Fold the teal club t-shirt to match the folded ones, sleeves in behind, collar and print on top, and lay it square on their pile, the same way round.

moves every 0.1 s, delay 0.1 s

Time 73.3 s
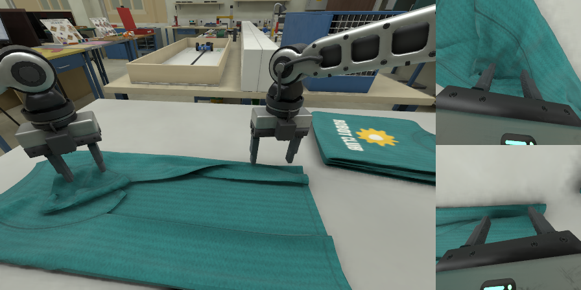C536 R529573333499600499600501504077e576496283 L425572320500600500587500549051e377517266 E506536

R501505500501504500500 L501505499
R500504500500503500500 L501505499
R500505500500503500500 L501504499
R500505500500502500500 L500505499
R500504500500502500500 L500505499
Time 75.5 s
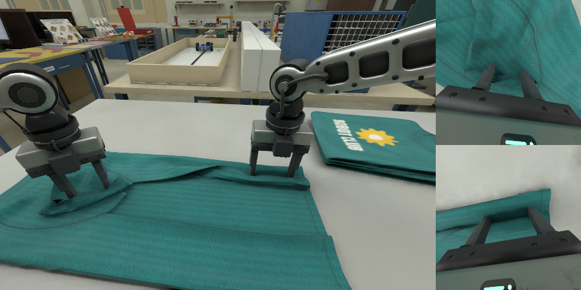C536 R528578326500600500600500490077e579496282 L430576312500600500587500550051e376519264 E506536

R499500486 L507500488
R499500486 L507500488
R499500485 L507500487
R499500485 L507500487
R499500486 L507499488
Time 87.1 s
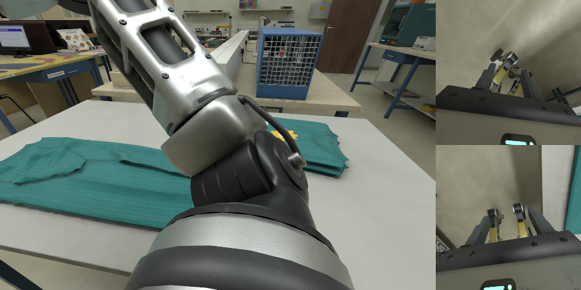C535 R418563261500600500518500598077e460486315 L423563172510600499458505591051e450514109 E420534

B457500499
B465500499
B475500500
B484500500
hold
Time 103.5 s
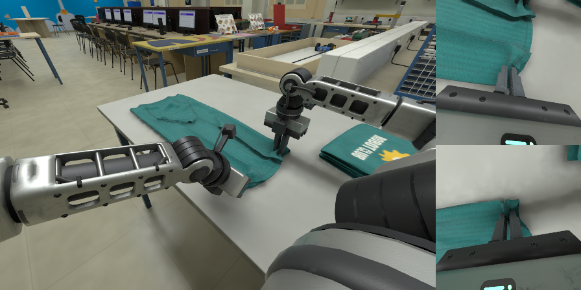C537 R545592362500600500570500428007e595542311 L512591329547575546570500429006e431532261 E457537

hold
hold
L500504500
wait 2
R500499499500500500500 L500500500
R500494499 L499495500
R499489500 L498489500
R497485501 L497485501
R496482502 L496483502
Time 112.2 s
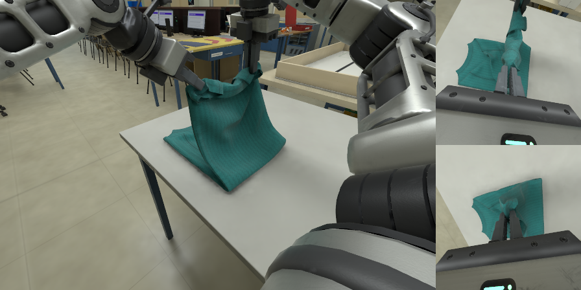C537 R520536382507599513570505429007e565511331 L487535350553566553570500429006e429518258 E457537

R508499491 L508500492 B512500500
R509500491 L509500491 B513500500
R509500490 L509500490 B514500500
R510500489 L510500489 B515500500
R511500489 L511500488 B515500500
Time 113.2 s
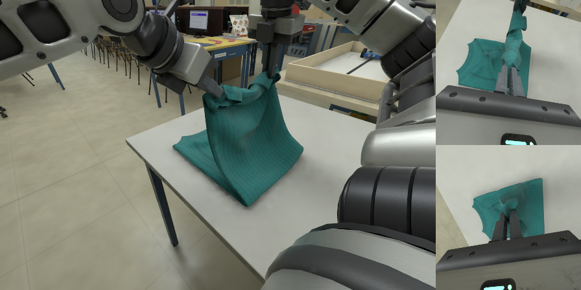C537 R530536372507599513570505429007e577514325 L497535339554566553570500429006e424516255 E457537

R507500492e508500494 L507499493 B510500500
R505499494e505499496 L505500494 B508500500
R504500496e504500497 L503500496 B505500500
L502499498 B503500500
R501500499 L501500499
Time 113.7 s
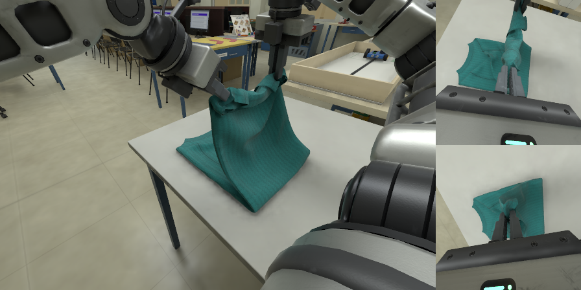C537 R533536368507599513570505429007e581515323 L500535336554566553570500429006e423515255 E457537

L501500499
hold
hold
hold
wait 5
R497504504499500500500 L497504504
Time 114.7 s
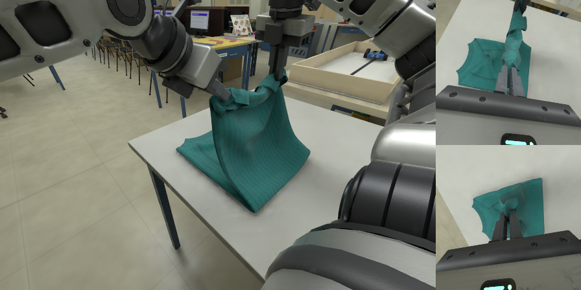C537 R533536368507599513570505429007e581515323 L500535336554566553570500429006e423515255 E457537

R494508508498500500500e494501505 L493509507
R491512511498500500500e492503507 L490513510
R490514512498500501500 L489515512499500501500
R489516513497500501500 L489517513
R489519514496500501500 L488519513
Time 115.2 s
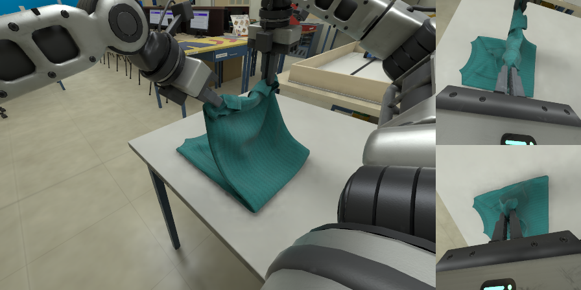C537 R529542373506599509570502429007e578515325 L496541340553567552570500428006e423518256 E457537

R489521514497500501500 L488521513499499500500
R489522514497500501500 L489522512499499501500
R491522513497500500500 L491522511
R491522512497500500500 L491522511500500501500
R492521510497500501500 L492521510499500501500
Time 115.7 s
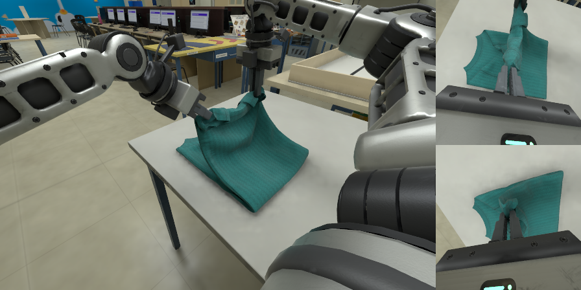C537 R523555381506600502570497429007e570513330 L490554348552568551570500429006e425527258 E457537

R493520509497500501500 L493519509
R495517507 L495517507500500501500
R496514505499500500500 L496514506500500501500
R498508503499500500500 L498507503
hold
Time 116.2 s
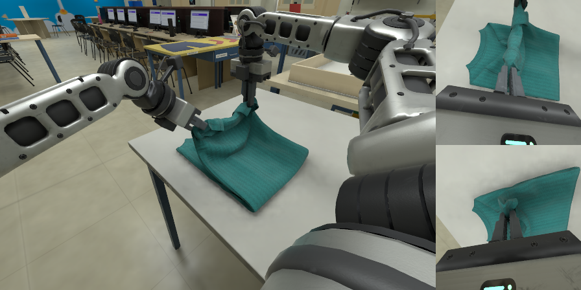C537 R521563384505600498570495429007e566514332 L487562351551569551570500429006e427532259 E457537

hold
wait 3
R500500499
R501500499
hold
hold
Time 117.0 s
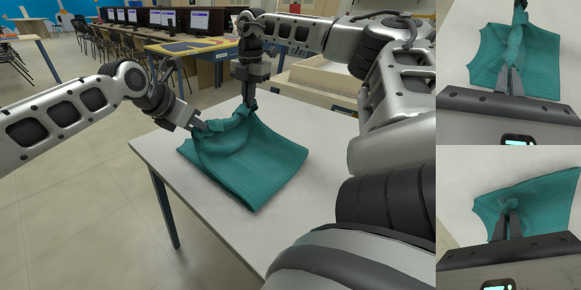C537 R521563384505600498570495429007e566514332 L487562351551569551570500429006e427532259 E457537

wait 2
R501500498 L501500499 B502500500
R503500497 L503500497e498496499 B504500500
R504500496 L504500496 B505500500
R505500495 L504500495 B507500500
R506500494 L506500493 B509500500
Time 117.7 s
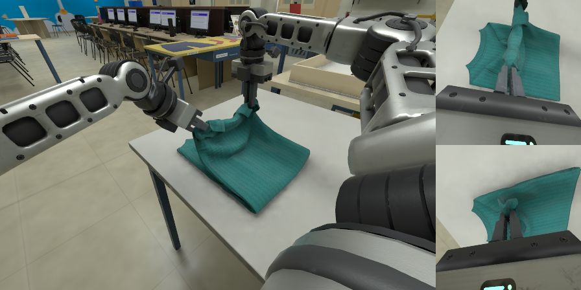C537 R522563383505600498570495429007e568515331 L488562350551569551570500429006e426531259 E457537

R507500493 L507500493 B511500500
R508500491 L508500491 B512500500
R509500490 L509500490 B513500500
R510500489 L509501490 B514500500
R511500489 L510500489 B515500501
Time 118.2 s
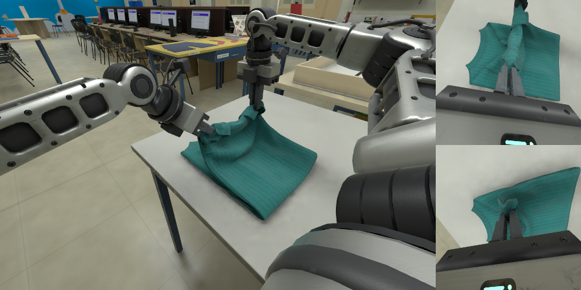C537 R526563379505600498570495429007e573518329 L492562346551569551570500429006e424530258 E457537

R511500489 L511500488 B515500501
R511500488 L511500488 B516500500
R511500488499500500500 L512500488e499491499 B516500500
R511501489 L511500489e499492499 B516500500
R510500488 L511500489e499495499 B516500500
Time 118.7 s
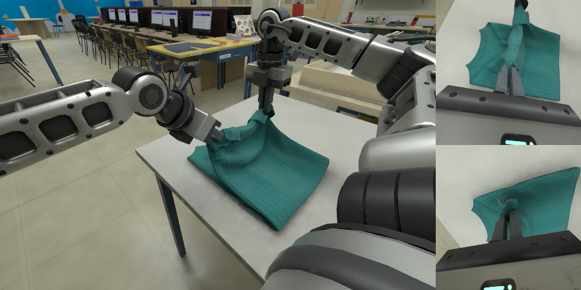C537 R532563373505600498570495429007e580523325 L498562339551569551570500429006e423527257 E457537

R510500488 L510500489 B516500500
R510500490 L509500489 B515500500
R510500490 L509500490 B513500500
R509500490 L509500491 B512500500
R508500492 L509500491 B511500501
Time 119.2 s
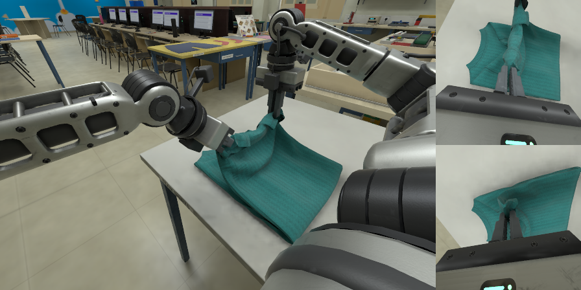C537 R538563367505600498570495429007e586530321 L503562334551569551570500429006e423525256 E457537

R506500493 L507500493 B510500501
R505500494 L505499494 B508500500
R504500495 L505500495 B507500500
R504500497 L503500497 B505500500
R502500498 L501500498
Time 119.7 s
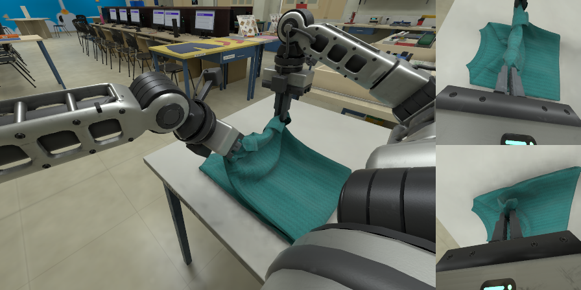C537 R541563363505600498570495429007e588534319 L507562330551569551570500429006e423524256 E457537

hold
hold
L500500500
hold
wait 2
R499505502 L499505502499500500500
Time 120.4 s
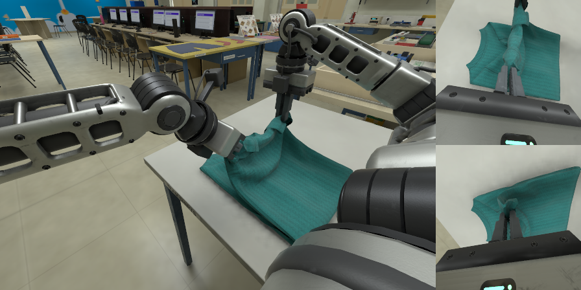C537 R541563363505600498570495429007e589534319 L507562329551569551570500429006e423524256 E457537

R498510504499500499500 L497510504498500499500
R497514506498500499500 L496514506498500499500
R496517506 L496515506498500499500
R496519506498500499500 L497518506497500499500
R496520506498500499500 L497519506496500499500
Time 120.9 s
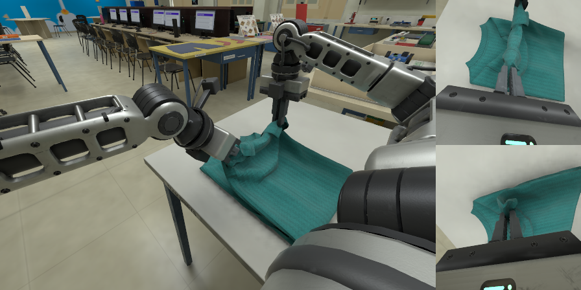C537 R540569365506600496570493429007e588533320 L506568331552570549570497429006e423528257 E457537

R496520506498501499500 L497520505497500499500
R497520504498501499500 L497520504497500499500
R497519503498500498500 L497519504497500499500
R498518503498500498500 L498518503497500499500
R499514502498500499500 L499516502497500499500
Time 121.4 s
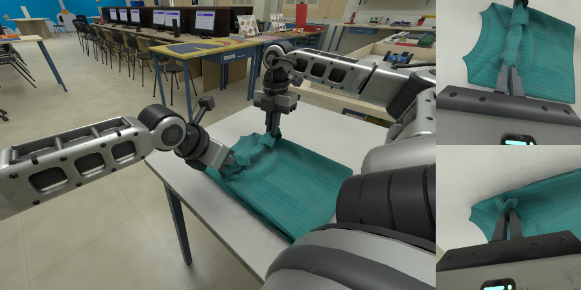C537 R538580367509599492570488429007e585531322 L504578334554572544570491429006e425536258 E457537

R499511501498500499500 L499512501498500499500
R499507500 L499507500
R500502500
hold
hold
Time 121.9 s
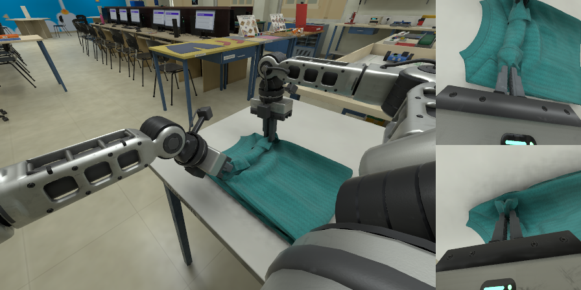C537 R538585368510599489569485430007e584530323 L504584335554573542570488429006e426540258 E457537

hold
hold
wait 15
R499500501502500501500 L500500501501501501500e501495501
R498501502504500503500 L499500502502501502500
R498501503505500505500 L498500503504500504500
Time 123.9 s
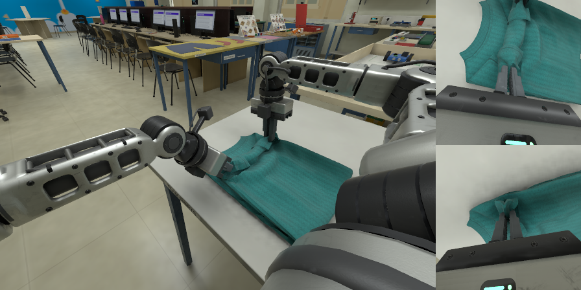C537 R538585368509599491570487429007e584530323 L504584335554573542569490429006e426539258 E457537

R497500503505500505500 L498500503504500504500
R497500502505500505500 L498501502504500504500
R498500502505500504500 L498501502503500503500
L499500502502500502500
hold
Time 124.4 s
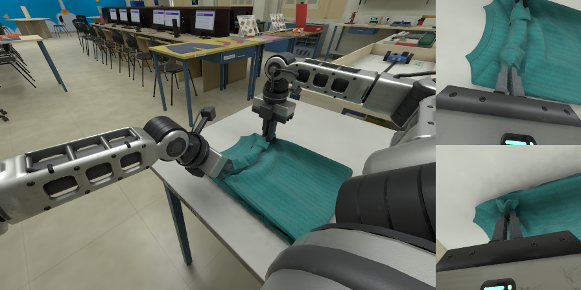C537 R536585370501600500570500429007e588534320 L503584336549573547570499428006e426536258 E457537

hold
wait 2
R500500500500500501500
R500500500500500501540 L500500500500500500540
R500500500500500500540 L500500500500500500540
R500500500500500500540 L500500500500500500540
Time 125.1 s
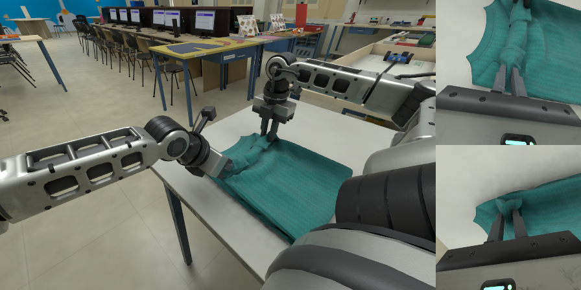C537 R536585370500600500570500429034e588534319 L503584336549573547570499429027e426536258 E457537

R500501500500500500523 L500500500500500500528
hold
R500500500
R500499500501500501500 L500500500501500501500
R500499500502500502500 L500499499503500502500
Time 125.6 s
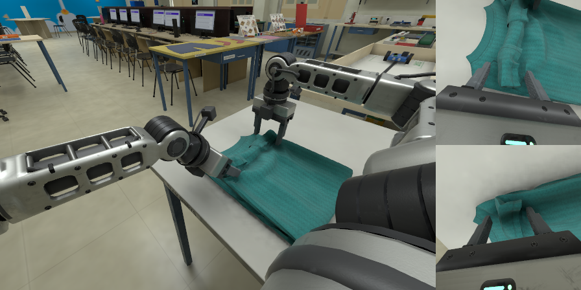C537 R536585370499600501570501429070e588535319 L503584336549573548570500429071e426536258 E457537

R500498500504500504500 L500498499504500504500
R500498500505500505500 L499498500505500505500
R500498500506500506500 L500498500506500506500
R500497500506500506500 L500498500506500506500
R500497500505500505500e508506490 L500497500505500505500
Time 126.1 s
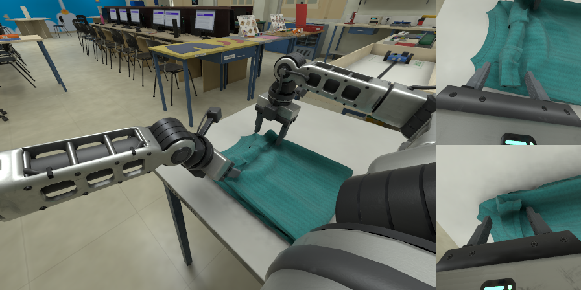C537 R536584370491599509570512429070e592539315 L503583336542573554570512429071e426532258 E457537

R500498500504500504500 L499498500504500504500
R500499500503500503500 L500499500503500503500
R500499500
L500500500
hold
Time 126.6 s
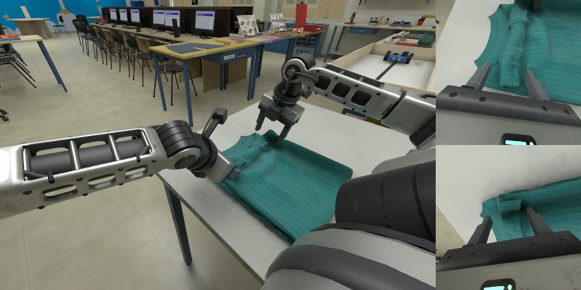C537 R536583369486598514569520430070e595541311 L503582336539572558569520430071e427530259 E457537

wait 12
R500503500 L500502500
R499505500 L499504500501500501500
R499506500500500501500 L499505500
R498506500 L499505501
R498505501501500501500 L499504502501500501500
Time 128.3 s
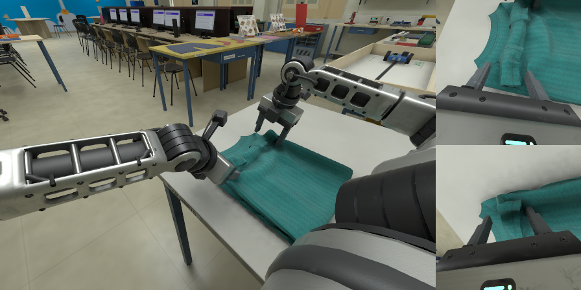C537 R536585370485598514569521430070e595541311 L502583336538571559568521430071e427530259 E457537

R497503502 L498502502
R495501505 L495501505e499497499
R492500508501500501500 L491500508501499501500
R490500510 L490500510
R490500511501500501500 L489500511501500501500
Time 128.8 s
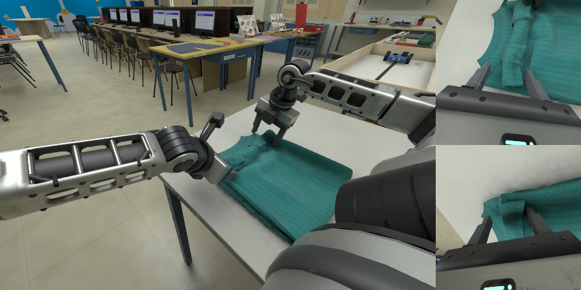C537 R533586372484597516568523431070e593539314 L500585339536571560568523431071e427530259 E457537

R490499511 L489500511
R491500509 L490500510
R491500508501500501500 L492500509501500501500
R491499509 L492499508
R493499508 L493499507
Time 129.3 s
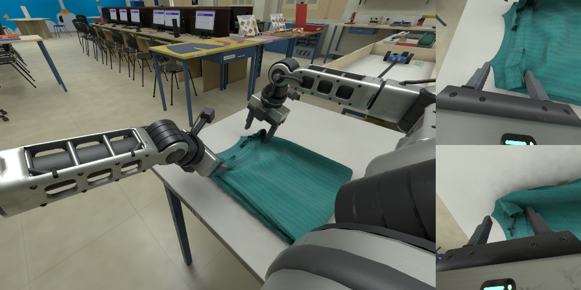C537 R528586377483597517568524431070e590536318 L495585344536571561568525431071e427532259 E457537

R493499507 L493499508
R494499506501500500500 L494499506
R495499505 L495499505
hold
hold
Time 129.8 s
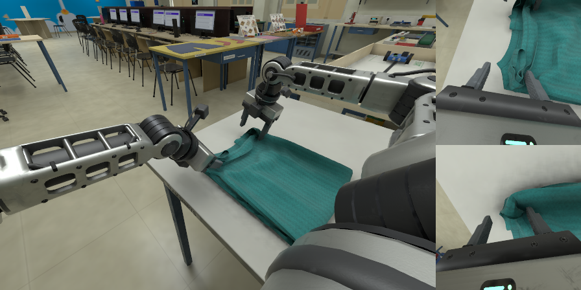C537 R525586381482597518568525431070e587533321 L491584347536571561568525431071e427533259 E457537

hold
hold
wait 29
R498500503500500501500 L498501502501500501500
R496500505 L496501505
R494501506 L494501507
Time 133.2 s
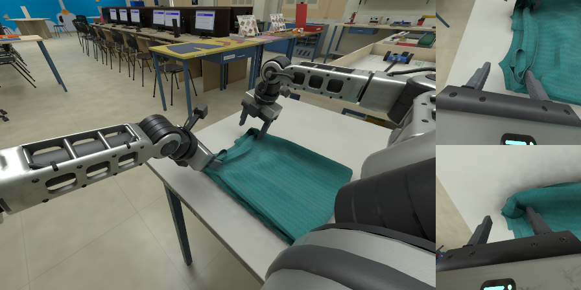C537 R524586382481597518568526431070e586533321 L490584348535571562568526431071e427533259 E457537

R493501507501500500500 L494501507501500500500
R492500508501500501500 L493501507501500501500
R492500508501500501500 L492501508
R491500509501500501500 L491500510501500501500
R490500510501500501500 L490500511
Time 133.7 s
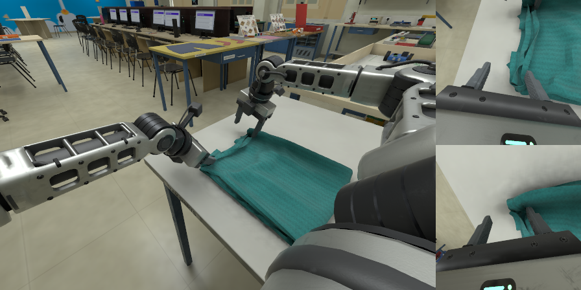C537 R519586386480596519567528432070e582530325 L486585353534570563567528432071e428535259 E457537

R490499511501500501500 L490499511502500501500e502500500
R490498511501500501500 L490499510
R492495509 L490495507
R493492506 L491493504
R496487503 L492489501
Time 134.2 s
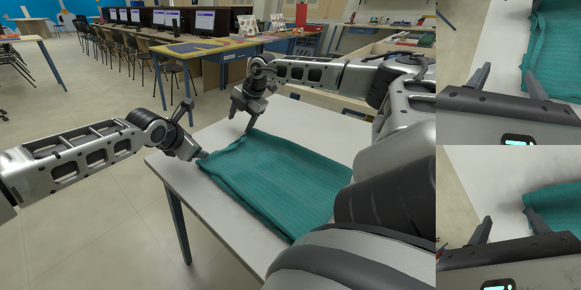C537 R515584391479596520567529432070e577527328 L481583357534569564567530432071e428536259 E457537

R498484502 L494486498500500499500
R501483500498500498500 L497484496498501498500
R502483498497500497500 L499484495497500497500
R503484497497500497500 L501485494496500497500
R504484496497500497500 L503485494497500497500
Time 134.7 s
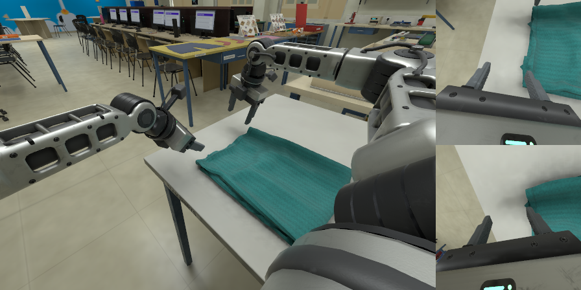C537 R515575391482597517568525431070e575524329 L479575355536571561568525431071e425532258 E457537

R505485495497500497500 L504486494497500498500
R505488495498500498500 L503488494
R503493497499500499500 L502493497499500499500
hold
hold
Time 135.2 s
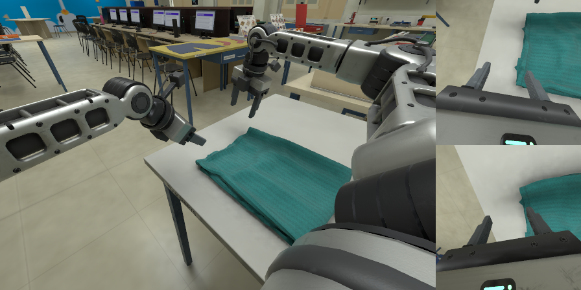C537 R517570389485598514569521430070e575523329 L480570353538571559569521430071e424530258 E457537

hold
hold
R498500501 L499500500 B500500499
R497500501 L498500500 B500500497
R497500500 L497500500500499500500 B500500495
R496500500500499500500 L497500499 B500500493
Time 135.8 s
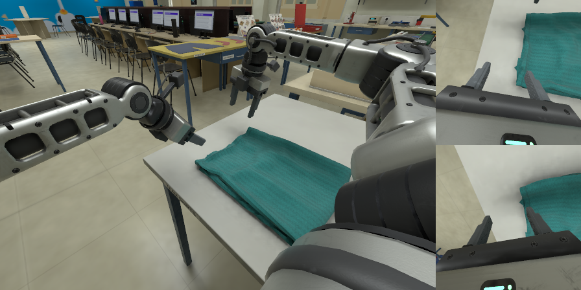C537 R516570389485598514569520430070e574523330 L480570353538571559569521430071e424530257 E457537

R494500500 L496500499500499500500 B500500491
R492500501500498500500 L493500499500499500500 B500500490
R490500501500498500500 L492500498500498500500e494496497 B500500488
R487500500500498500500 L490500498500498500500e493494496 B500500486
R485500500500498500500 L489500498500498500500 B500500484
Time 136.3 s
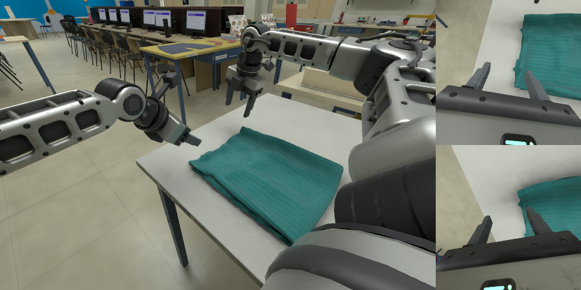C537 R512570389485598514571520432070e571522331 L477570352536571560571521432071e422529256 E457537

R484500501500497500500 L488500497500497500500 B500500483
R482500501500497500500 L485500497500496500500 B500500482
R480500500500497500500 L484500496500497500500 B500500480
R478500500500496500500e484492505 L483500496500497500500 B500500479
R477500500500496500500 L482500495500496500500 B500500478
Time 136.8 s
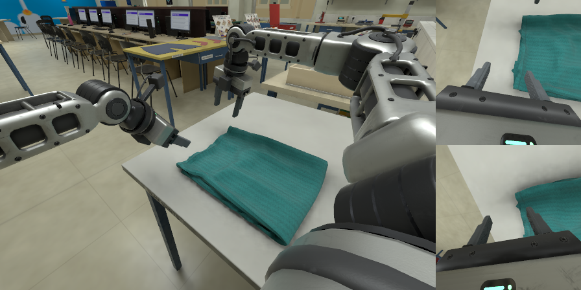C537 R501570389485598513575520437070e563519334 L468570350533571562575521437071e416527253 E457537

R475499499500496500500 L480500494500495500500 B500500478
R474500498500495500500 L480500494499495500500 B500500477
R472500498500495500500 L480500493499496500500 B500500476
R473500498500496500500 L479500493500496500500 B500500476
R472500497500495500500 L479501492500495500500 B500500476
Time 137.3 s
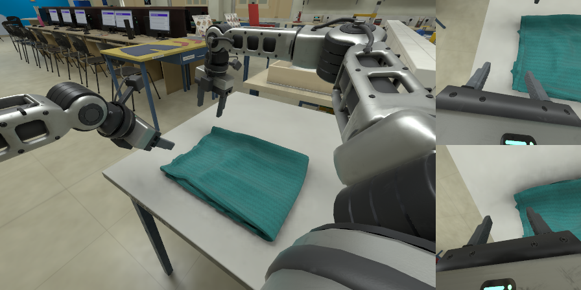C537 R488570389484598511580520443070e553517337 L458570347528572564579520443071e410526248 E457537

R471500496500495501500 L479501491500495500500e487494488 B500500476
R471500496500495501500 L479500491500495500500 B500500476
R472500496500495500500 L479499491500495500500 B500500477
R472500495500495500500 L479500491500495500500 B500500477
R472500494500495500500 L479500491500496500500 B500500478
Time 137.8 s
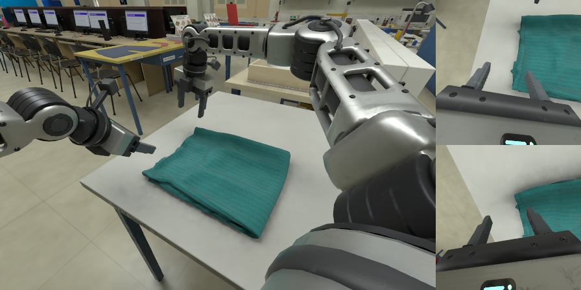C537 R472570386482598510585520451070e540516339 L447570342521571567585521451071e403524241 E457537

R473500494500496500500 L480500491500496500500 B500500479
R474500494500496500500 L481500490500495500500 B500500480
R475500494500496500500 L483500490500496500500 B500500481
R477500494501496500500 L483500491500496500500e492495489 B500500482
R478500494501496500500 L484500491500496500500 B500500483
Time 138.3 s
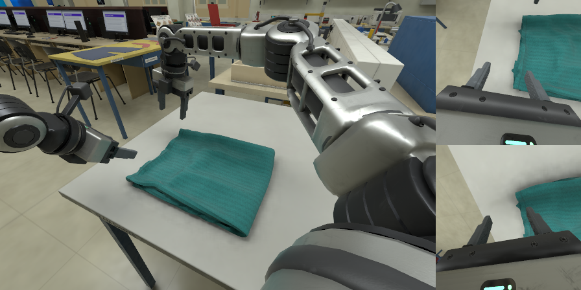C537 R458570383482598508588520458070e528516338 L436570337516571568588521458071e397523235 E457537

R480500494500496500500 L486500491500497500500 B500500485
R481500494500496500500 L486500491499497500500 B500500487
R482500494500497500500 L487500492499497500500 B500500489
R484500494500498500500 L489500493500497500500 B500500491
R487500495500498501500 L491501494500497500500 B500500492
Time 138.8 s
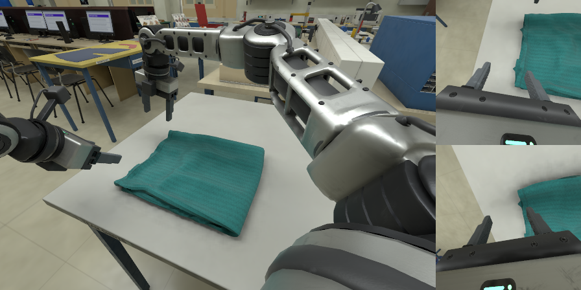C537 R448570380482598507591520464070e519516337 L429570333512572569591520463071e393522229 E457537

R489500496500498501500 L493500495500498500500 B500500494
R492500498500498500500 L494500496 B500500496
R493500497 L495500496500499500500
R494499498500499500500 L496500497500499500500
R496500498 L497500498
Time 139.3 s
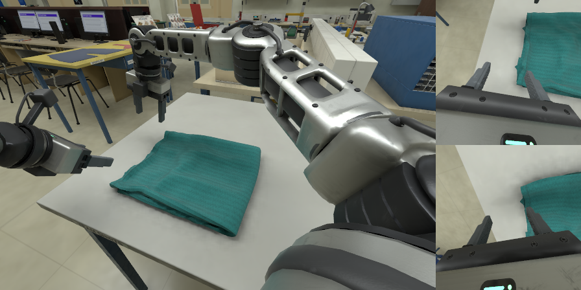C537 R443570378481598506592520467070e514517336 L425570330510572569592520466071e391522226 E457537

R497500499 L497500499500499500500
hold
L500500500
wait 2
R504500499500500499493 L504501499497500500493
R509500498499500498500 L508501499493499501500
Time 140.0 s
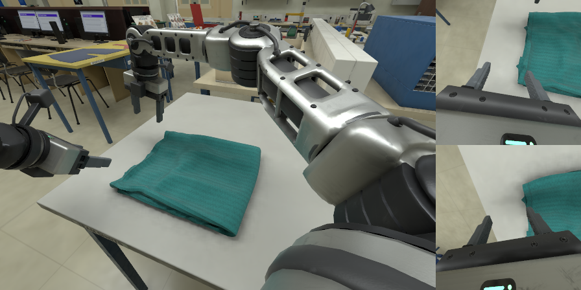C537 R441570377481598506592520467070e513517335 L424570330509571569592521467071e391522226 E457537

R512501497499500498493 L511501498490499501500
R513502496499500497500 L513502498489499501500
R515502496499501497500 L514503498487499501500
R516503496499501497500 L515503498486498502500
R517504496499500496500 L516503497485498502500
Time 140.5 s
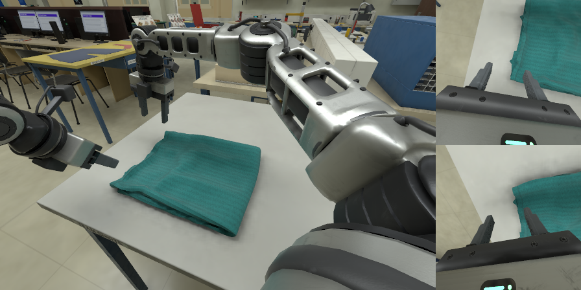C537 R448570376485599505593515466062e518516336 L430571329507583555593516465064e396518233 E457537

R516505496499500496500 L516503497485498501500
R515506496499501496500 L515504497485499501500
R514507496498501496500 L515506498484499501497
R513508496498500496500 L514508498485499501497
R512510497498500496500 L513510498486499501500
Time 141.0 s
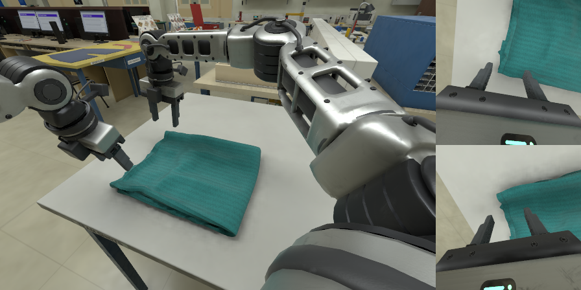C537 R456573374492600503593508465062e524516338 L439573327503596529593508465061e408517245 E457537

R511510497499500496500 L511511498487499501500
R510510497499500497500 L510511499489500501500
R508510497499500497500 L509510499491500501500
R506508498499500497500 L507508499492499501500
R503504499 L504505499
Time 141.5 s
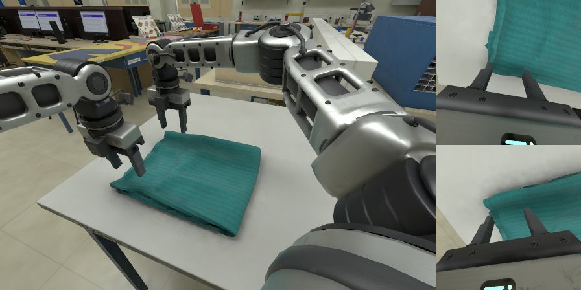C537 R462579372499600501594501465062e526517338 L445579326501600507594501465061e420520254 E457537

R501501500 L501501500499500500500
hold
hold
R500503500 L501503500
R500506500 L501506500499500500500
